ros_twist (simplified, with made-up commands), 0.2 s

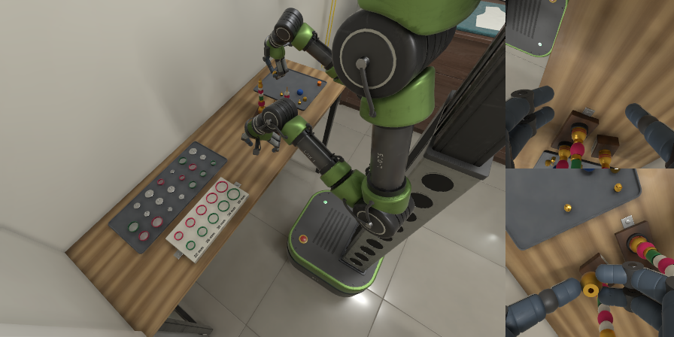R 512 -154 992, 1 0 -100, -94 34 -1, 13, tips 0 -16 129, 12 14 130, -12 14 130. L 376 144 936, 10 -25 -96, 93 37 0, 71, tips 0 45 145, 12 -43 146, -12 -43 147. Base. Camera 29 603 1629, 38 -42 -82, -82 -57 -8

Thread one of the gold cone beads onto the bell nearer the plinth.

right_twist: {linear: {x: -0.114, y: 0.189, z: 0.063}, angular: {x: 0.00, y: 0.00, z: 0.29}}
right_gripper: {position: 0.012}
right_thumb: {thumb_x: 0.000, thumb_y: 0.000, thumb_z: 0.000}
right_index: {index_x: 0.000, index_y: 0.003, index_z: 0.007}
right_middle: {middle_x: 0.000, middle_y: 0.000, middle_z: 0.000}
left_twist: {linear: {x: 0.000, y: 0.000, z: 0.000}, angular: {x: 0.00, y: 0.00, z: 0.00}}
left_gripper: {position: 0.072}
left_thumb: {thumb_x: 0.000, thumb_y: 0.000, thumb_z: 0.000}
left_index: {index_x: 0.000, index_y: 0.000, index_z: 0.000}
left_middle: {middle_x: 0.000, middle_y: 0.000, middle_z: 0.000}
cmd_vel: {linear: {x: 0.000, y: 0.000}, angular: {z: 0.00}}
